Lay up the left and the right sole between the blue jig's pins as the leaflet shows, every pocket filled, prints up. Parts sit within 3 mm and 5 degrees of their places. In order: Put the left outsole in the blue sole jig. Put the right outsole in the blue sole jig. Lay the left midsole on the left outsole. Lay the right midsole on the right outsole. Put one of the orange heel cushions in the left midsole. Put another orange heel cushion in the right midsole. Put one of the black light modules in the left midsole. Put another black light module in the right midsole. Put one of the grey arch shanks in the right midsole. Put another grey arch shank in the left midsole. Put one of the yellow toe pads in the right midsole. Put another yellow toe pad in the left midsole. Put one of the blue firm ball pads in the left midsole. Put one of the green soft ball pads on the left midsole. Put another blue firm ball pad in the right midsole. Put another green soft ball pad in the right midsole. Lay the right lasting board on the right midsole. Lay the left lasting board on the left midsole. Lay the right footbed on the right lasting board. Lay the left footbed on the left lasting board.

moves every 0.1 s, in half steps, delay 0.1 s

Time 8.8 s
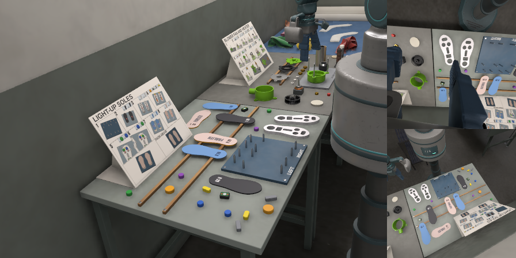C528 R603628619500600499432499426090e615480575

R453474472500496500500
R426458457500494500500
R408450448500494500500
R399444445501494502500
R397444443501492502500
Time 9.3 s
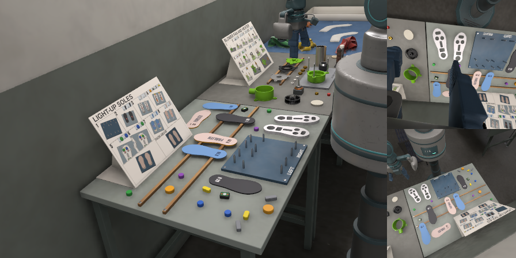C528 R588621611501600499435500424090e608475565

R397444442498492501500
R397444445498492501500
R396444444498492501500
R397444443498492501500
R397444444500492503500
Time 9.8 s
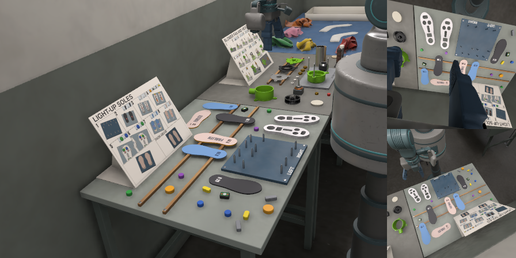C528 R560606597501600500441501420090e599469549

R399442444500492503500
R398444444498492501500
R398446445498492501500
R408450450498492501500
R421456457499494503500
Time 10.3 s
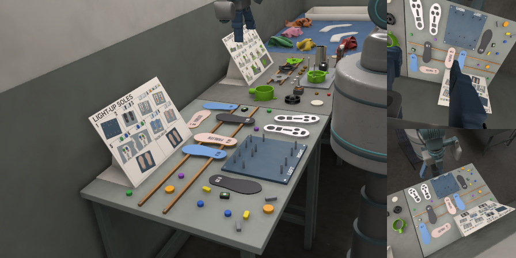C528 R532591582501600501447501415090e592467538

R441466468499496503500
R462476479498496501500
R482486490
hold
hold
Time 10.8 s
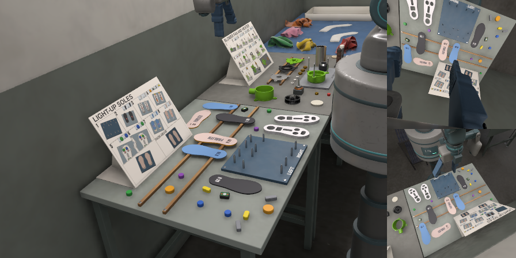C528 R517584574501600500450501413090e588469534

R503496501
hold
R502498499
hold
hold
hold
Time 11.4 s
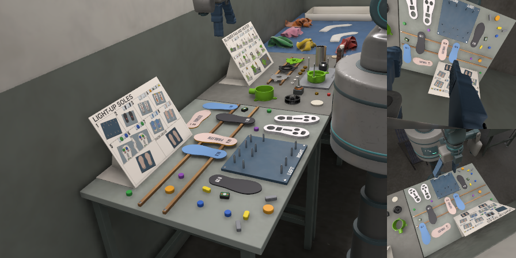C528 R517584574501600500450500413090e588469534

hold
hold
R506496499
hold
R504496500
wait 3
R504500500
R504506500e497512502
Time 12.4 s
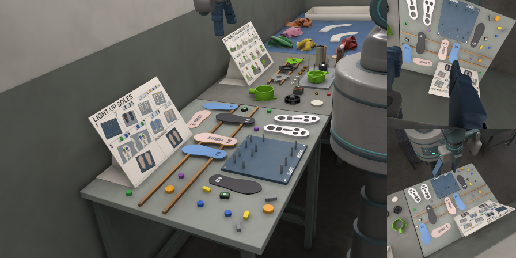C528 R517583574501600500450500413090e588468534

R503514498e497520502
R502520499e497526502
R502526499e497532502
R504534500e497540502
R504540500e497544502
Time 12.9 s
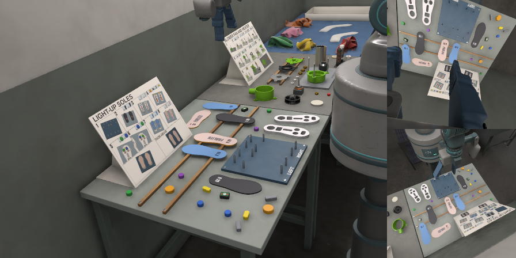C528 R517589574500600500450500413090e588473534

R502544499e495546503
R502550499e493546504
R502544499e495544503
R504540500e497542502
R504536500e497542502
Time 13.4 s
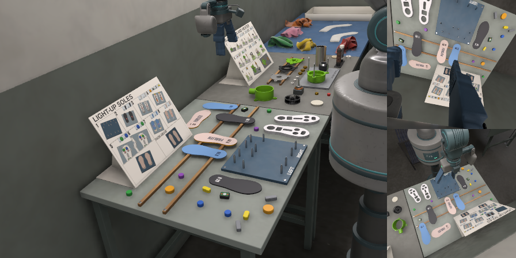C528 R517603574501600500450500413090e587487535

R504534500e498542501
R502536499e498542501
R502538499e497544502
R502540499e497544502
R502538499e497544502
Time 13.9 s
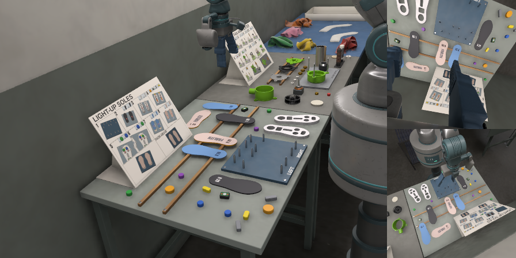C528 R517612574500600500450500413090e588496535

R502540499e497544502
R503538501e497544502
R504540500e498544504
R504538500e497544502
R502538499e498544501
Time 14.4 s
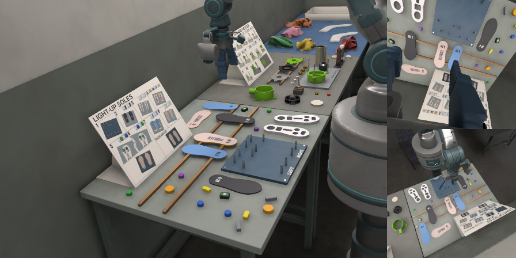C528 R517624574501600500450500413090e587508535

R502540499e497544502
R502540499e497544502
R502538499e498542501
R503540501e497544502
R504538500e498544501
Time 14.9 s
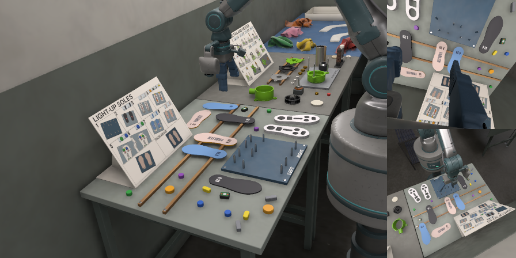C528 R517636574500600500450500413090e587521535

R503540498e498544501
R502538499e498544501
R502538499e497544502
R503540501e497544502
R503540501e497544502
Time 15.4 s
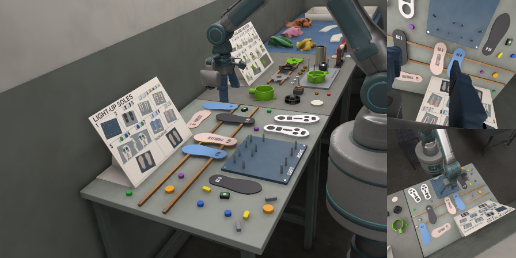C528 R517647574500600500450500413090e587531535

R502538499e497544502
R502536499e498542501
R502538499e497542502
R503538501e497542502
R503538501e498542501
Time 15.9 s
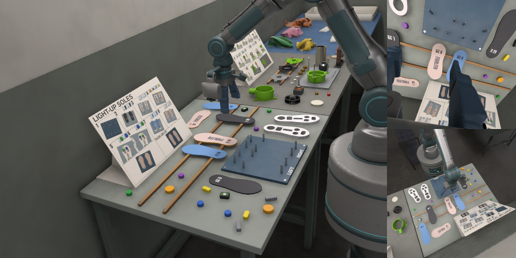C528 R517658574500600500450500413090e587542535

R502538499e498542501
R503538498e497542502
R502538499e497542502
R502536499e498542501
R502532499e500542500
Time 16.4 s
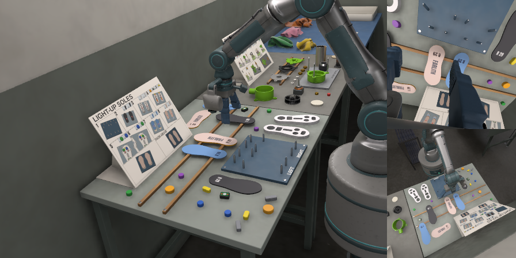C528 R518669574500600500450500413090e587553535

R503524501e503538498
R503518501e501528502
R502512499e498516501
Re497508502
hold
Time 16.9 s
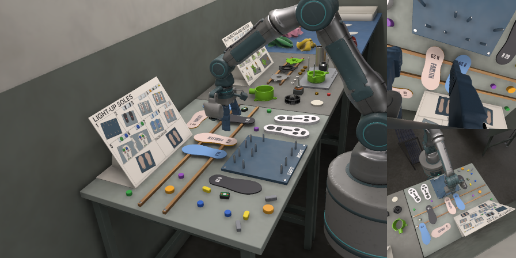C528 R517676574500600500450500413090e588561534

hold
R506484519498500501500
R514472545497498502500
R524474578496496505500
R529484605493494504492
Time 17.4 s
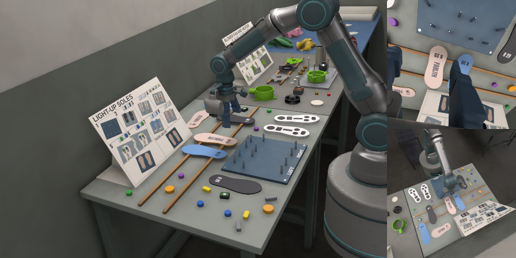C528 R519673579500600499451499413090e589561536

R533492621491492505500
R532498624491492505483
R532504620491494505500
R532514618493494504500
R530540605493494503500
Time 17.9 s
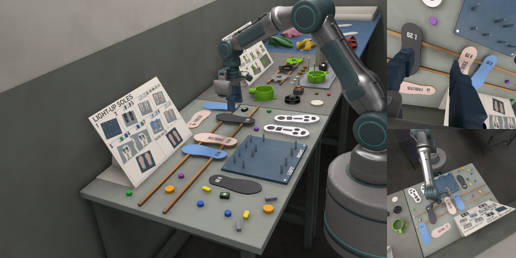C528 R527672614495599489457488410073e590572559

R524564586495496504500
R514574555499498503500
R505570526
R501552508
R500532500502500499500
